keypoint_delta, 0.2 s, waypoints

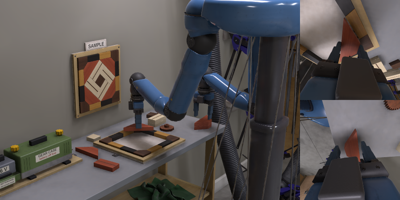R 274 776 2210, -1 100 1, -84 -2 54, 67. L -56 785 2105, 1 100 0, -8 0 100, 54. Base. Camera 852, 0 30 95, 100 0 0

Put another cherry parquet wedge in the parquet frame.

R517500521500501502499500500 L499500500502501490502501509 B500500500
